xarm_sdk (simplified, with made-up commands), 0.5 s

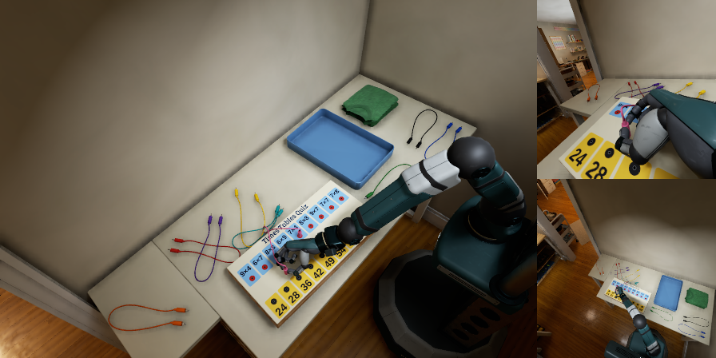R 452 534 92, -6 78 -62, 100 8 1, 2, tips 18 35 106, 18 59 108, 7 46 62. Base. Camera 155 825 1098, 45 -41 -79, -75 -66 -8
arm.set_servo_cartesian([452.1, 534.1, 92.4, 178.9, -51.5, 95.6])
arm.set_gripper_position(16)
arm.move_thumb(17.6, 35.4, 106.3)
arm.move_index(18.2, 59.0, 108.0)
arm.move_middle(6.5, 45.5, 62.2)
base.move(0.0, 0.0, 0.0)

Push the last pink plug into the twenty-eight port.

arm.set_servo_cartesian([425.3, 565.9, 79.1, 174.8, -52.5, 102.9])
arm.set_gripper_position(1)
arm.move_thumb(18.5, 44.4, 102.3)
arm.move_index(19.3, 51.6, 104.4)
arm.move_middle(6.5, 45.5, 62.1)
